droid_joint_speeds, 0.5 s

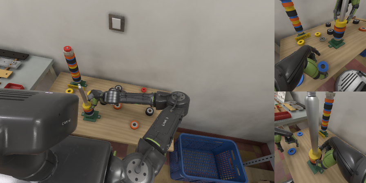R joints 86 31 -107 116 48 -34 86, 397 58 142, -24 43 -87, 87 49 0, 20, tips 12 21 124, 15 68 125, 6 45 62, -10 43 56, -22 42 51. L joints 16 85 -59 124 68 -13 33, 317 235 49, -13 -48 -87, -96 26 0, 47, tips 15 -4 124, 15 -89 126, 6 -43 74, -10 -40 66, -21 -39 59. Torso joints 374. Base. Camera -17 -174 868, 61 -3 -79, 11 -99 13

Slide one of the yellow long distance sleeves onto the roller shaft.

[-0.02, 0.01, -0.01, -0.01, -0.02, 0.02, -0.01, 0.94, -0.007, -0.024, 0.004, -0.003, 0.021, 0.005, 0.000, 0.000, 0.000, 0.000, 0.000, 0.000, 0.000, 0.000, 0.000, 0.00, 0.00, 0.00, 0.00, 0.00, 0.00, 0.00, 0.51, 0.000, 0.000, 0.000, 0.000, 0.000, 0.000, 0.000, 0.000, 0.000, 0.000, 0.000, 0.000, 0.000, 0.000, 0.000, 0.000, 0.000, 0.000, 0.000]
